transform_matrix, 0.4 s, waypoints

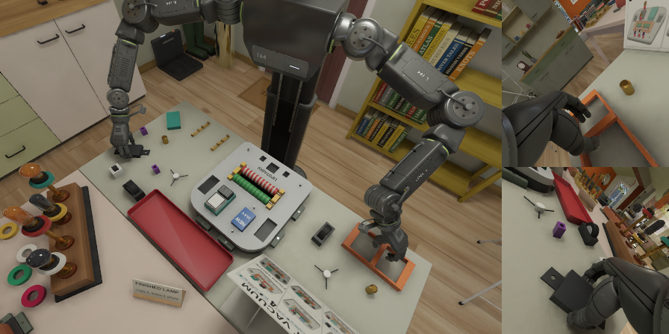R 486 -428 18, 0 0 -100, 89 46 0, 50, tips 12 5 105, 20 68 105, 5 68 105, -8 34 55, -18 33 49. L 427 520 61, 0 0 -100, -28 -96 0, 32, tips 13 -17 104, 20 -61 105, 5 -61 105, -8 -34 56, -18 -33 50. Base. Camera 833 251 813, -52 -24 -82, -47 88 4
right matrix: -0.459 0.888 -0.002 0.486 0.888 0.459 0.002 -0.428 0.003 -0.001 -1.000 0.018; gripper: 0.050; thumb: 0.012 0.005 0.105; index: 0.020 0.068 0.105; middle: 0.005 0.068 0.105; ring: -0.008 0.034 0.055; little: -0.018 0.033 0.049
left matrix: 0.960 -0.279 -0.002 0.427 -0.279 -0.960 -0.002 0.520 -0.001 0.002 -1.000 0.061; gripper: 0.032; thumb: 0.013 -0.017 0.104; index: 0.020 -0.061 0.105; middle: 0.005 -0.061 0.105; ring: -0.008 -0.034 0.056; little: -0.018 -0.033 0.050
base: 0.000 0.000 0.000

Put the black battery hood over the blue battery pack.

right matrix: -0.486 0.874 -0.003 0.489 0.874 0.486 0.002 -0.409 0.004 -0.002 -1.000 0.039; gripper: 0.034; thumb: 0.014 0.023 0.103; index: 0.019 0.058 0.104; middle: 0.005 0.059 0.103; ring: -0.008 0.034 0.051; little: -0.017 0.033 0.046
left thumb: 0.013 -0.016 0.104
